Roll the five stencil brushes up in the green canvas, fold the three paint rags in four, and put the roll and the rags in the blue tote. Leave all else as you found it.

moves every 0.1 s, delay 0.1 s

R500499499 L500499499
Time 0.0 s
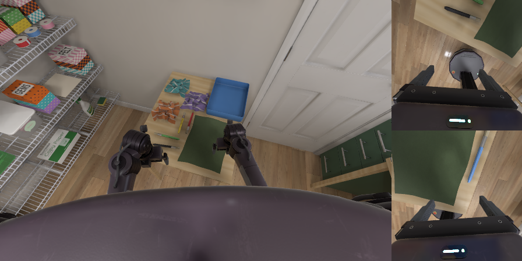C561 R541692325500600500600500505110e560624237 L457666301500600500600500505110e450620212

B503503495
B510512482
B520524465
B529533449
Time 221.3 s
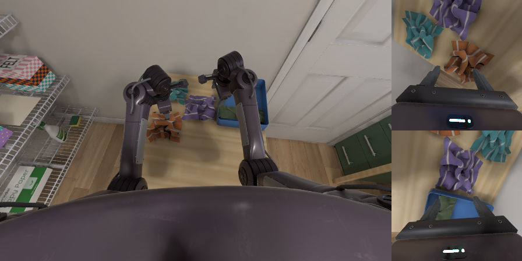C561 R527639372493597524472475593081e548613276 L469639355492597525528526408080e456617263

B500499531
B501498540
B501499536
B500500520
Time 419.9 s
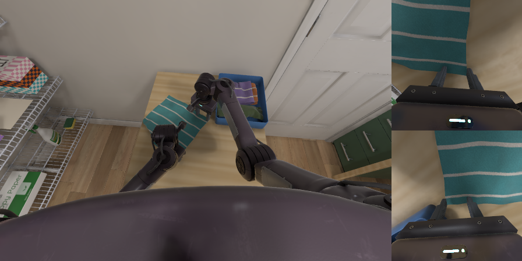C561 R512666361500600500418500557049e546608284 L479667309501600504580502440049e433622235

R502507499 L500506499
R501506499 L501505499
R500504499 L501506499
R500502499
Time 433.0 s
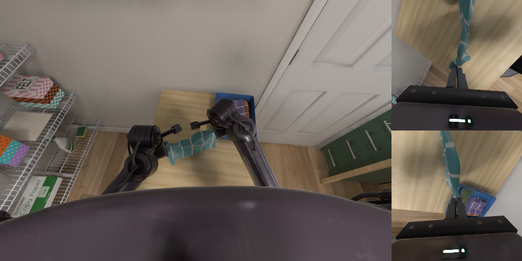C561 R524646329503595531472471591003e567623242 L469646313503595532528530409002e421619226

R504488468506515505500 L498487499506515505500
R503488468505515505500 L498487499505515505500e494498498
R503488469505514505500 L498489500505514505500
R502490472505513505500e536487497 L498490500505513505500
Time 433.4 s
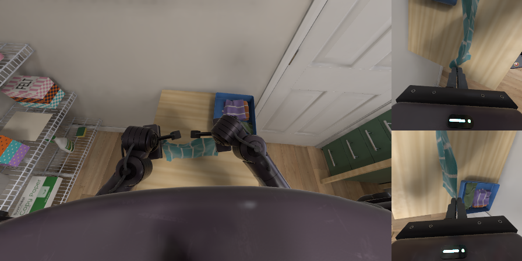C561 R526641318503592538493462592003e583620236 L468642314504593538507537408002e418617225

R502492476504511504500e532487501 L499491499504511504500
R502494481503508503500e524489503 L499493499503508503500
R501495487502506503500e517492504 L499495500502506502500
R500497493e509495504 L499497500501503502500
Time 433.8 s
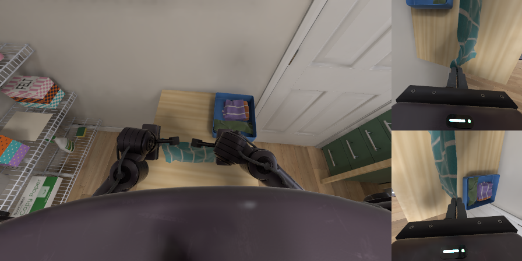C561 R526638309504590542508457590003e595614238 L467639314504591541492542409002e417616223

R500499497 L500499499501501501500
hold
hold
hold
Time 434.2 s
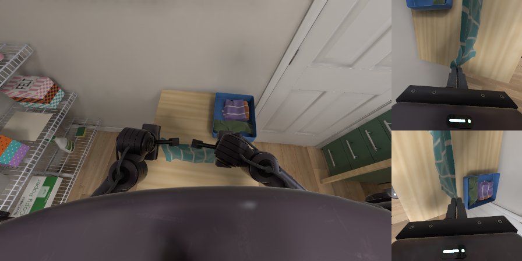C561 R526638309504591542508458590003e596614238 L468639314504591542492542410002e416616223

hold
hold
hold
hold
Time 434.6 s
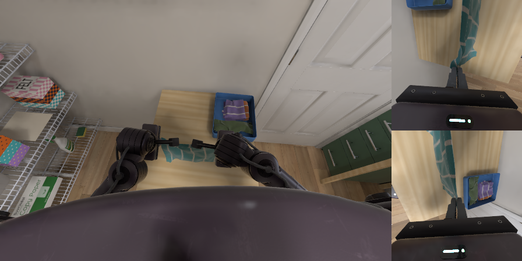C561 R526639309504591542508458590003e596614238 L468639314504591542492542410002e416616223

hold
hold
hold
hold
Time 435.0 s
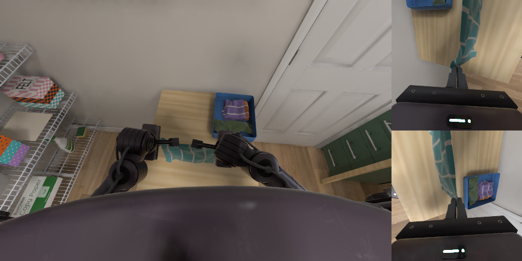C561 R526639309504591542508458590003e596614238 L468639314504591542492542410002e416616223

hold
hold
hold
hold
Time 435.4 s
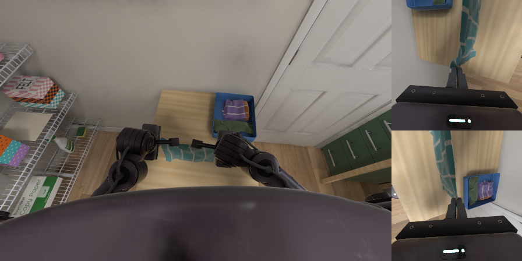C561 R526639309504591542508458590003e596614238 L468639314504591542492542410002e416616223

hold
hold
hold
hold
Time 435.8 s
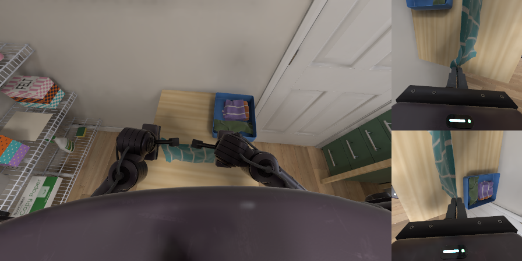C561 R526639309504591542508458590003e596614238 L468639314504591542492542410002e416616223

hold
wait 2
R500502498 L500502498
R500505497 L500506497
R500510497 L499510497499500500500
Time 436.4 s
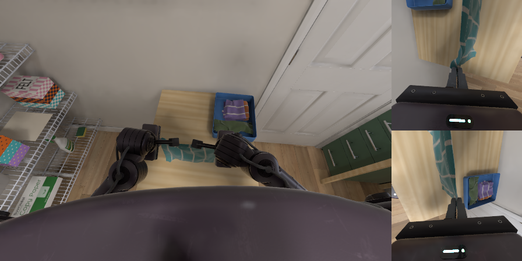C561 R526639309504591542507458590003e597613238 L468639314504591542492542410002e416616222

R500514497499501500500 L499513497
R500516497 L500515496
R499516497499500500500 L500516497
R499514498 L499515498499500500500
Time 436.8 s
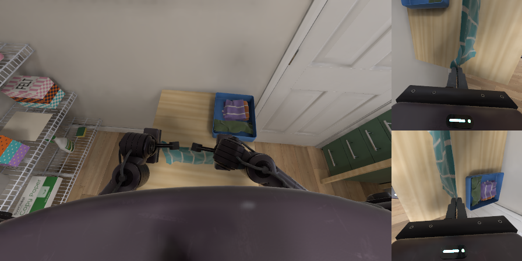C561 R526647308504591541508459591003e600612239 L467647313504591541492541409002e420616217

R500513500 L500513500
R501512504499500501500 L501512504499500500500
R501512506 L501512507
R501512508499500500500 L501512509499500501500
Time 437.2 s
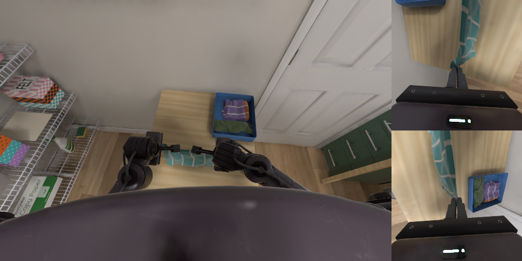C561 R526652309503592540508460591003e599612239 L467652314504592539492540409002e426618215

R501512510499500500500 L501512510
R500513512 L501513512499500500500
R501514514499500500500 L501514513498500500500
R502515516498500500500 L502515515
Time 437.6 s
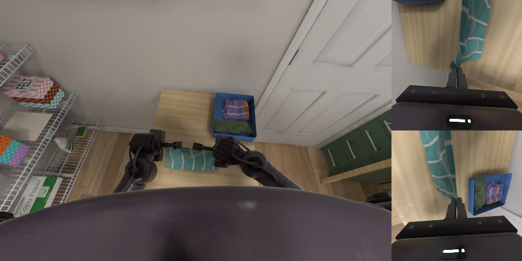C561 R527658314503592538508462592003e596614239 L468658319504593538492538408002e433620218

R502515517498500500500 L501515517499500500500
R501515517498500500500 L501515518498500500500
R502515518498500500500 L502515518498500500500
R502515518498500501500 L502515518498500500500
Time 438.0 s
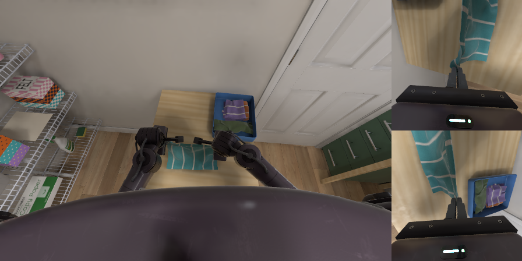C561 R528666323503594534508466594003e588618239 L469666328503594534492535407002e442623224

R502514518498500501500 L502515517498500500500
R502514516498500500500 L501514517498500501500
R501515516498500500500 L501514516498501501500
R501515517498500500500 L501515517497500500500e517500520
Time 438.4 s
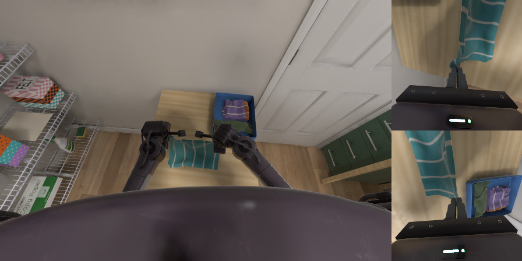C561 R528673331503595531508469595003e581621242 L469673336503595531491531405002e447624232

R502516518497500500500 L502516517497500500500
R502516518497500500500 L503516517497500500500
R501515517498500501500 L501515517498500500500
R502513515498500501500 L501513515498500500500
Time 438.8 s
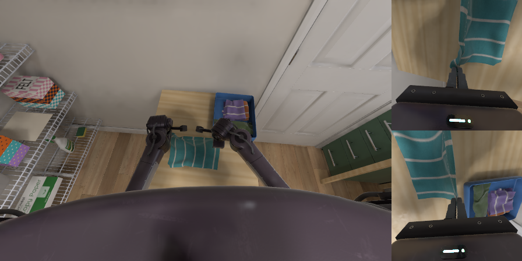C561 R529680339502596527508473596003e575622248 L470680344503596527491527404002e453623241

R501511511498500500500 L501511511498500501500
R501507508 L501508508
R500504505499500500500 L500505505499500500500
R500502502
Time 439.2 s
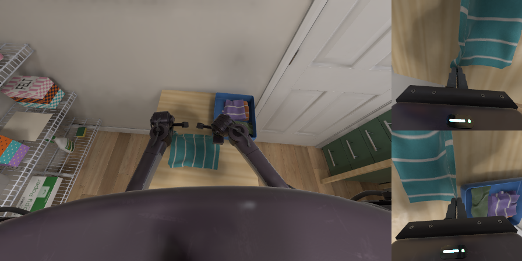C561 R529684343502597525508475597003e572622252 L471684348502597525491525403002e454622246

hold
L500499499
hold
hold
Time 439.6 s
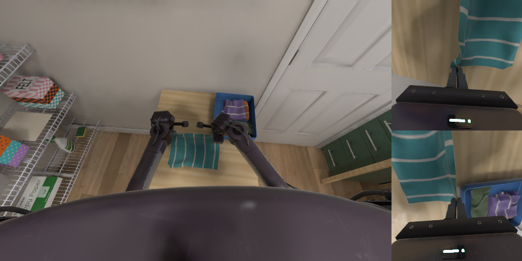C561 R529684344502597524508476597003e572622252 L471684349502597524491524403002e454622247

R500500496 L500500496
R501501493 L500501492499500500500
R501502489499500500500 L500502487
R500503487 L500502484499500500500
